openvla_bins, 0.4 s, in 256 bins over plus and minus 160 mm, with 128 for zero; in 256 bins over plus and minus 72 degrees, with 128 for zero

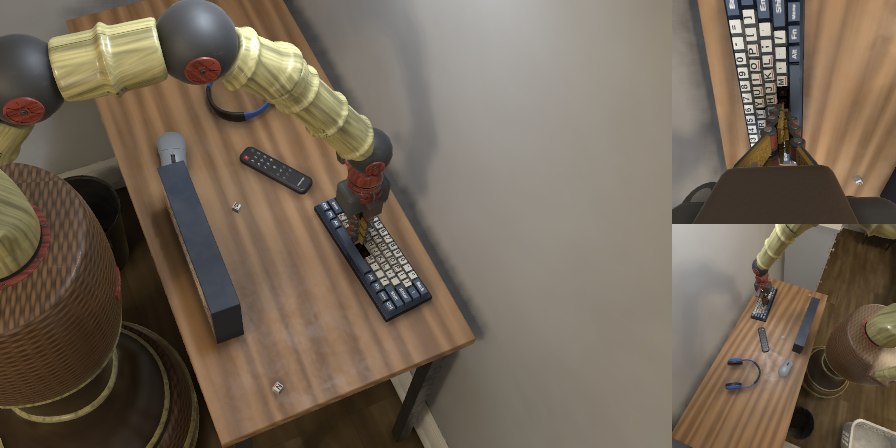R 43 17 1568, -5 52 85, -87 40 -29, 0. Base. Camera 1401, 5 -52 -85

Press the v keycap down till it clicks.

126 133 135 128 128 128 0 128 128 128
